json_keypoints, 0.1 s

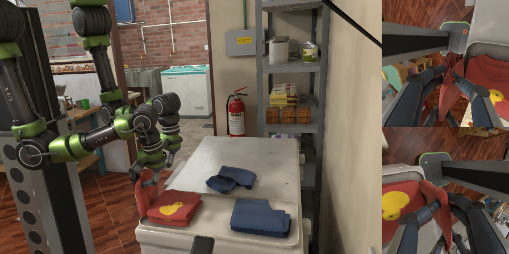R 380 -95 145, -55 13 -82, -83 -1 55, 3, tips 0 -14 145, 12 7 148, -12 6 149. L 380 23 145, -55 -9 -83, 83 0 -55, 3, tips 0 13 146, 12 -8 148, -12 -7 148. Base. Camera 849 -861 598, -32 90 -30, 95 31 -9
{"right": {"points": [446.4, -110.4, 244.1, 390.0, -94.8, 138.6, 370.6, -95.0, 151.6], "thumb": [0.0, -14.0, 145.2], "index": [11.5, 7.1, 147.6], "middle": [-11.5, 5.9, 148.5]}, "left": {"points": [445.4, 33.1, 245.0, 389.1, 22.5, 139.0, 370.0, 22.6, 151.5], "thumb": [0.0, 12.6, 146.5], "index": [11.5, -8.0, 148.0], "middle": [-11.5, -6.7, 147.8]}, "base": [0.0, 0.0, 0.000]}

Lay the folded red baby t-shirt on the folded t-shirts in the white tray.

{"right": {"points": [466.4, -109.9, 240.7, 405.9, -94.9, 137.7, 389.6, -95.0, 149.3], "thumb": [0.0, -1.3, 140.3], "index": [11.5, -4.3, 142.5], "middle": [-11.5, -6.1, 142.6]}, "left": {"points": [466.1, 34.0, 241.2, 405.8, 23.4, 137.5, 389.4, 23.7, 148.9], "thumb": [0.0, 4.2, 143.4], "index": [11.5, -1.0, 145.3], "middle": [-11.5, 0.6, 145.5]}, "base": [0.0, 0.2, 0.000]}
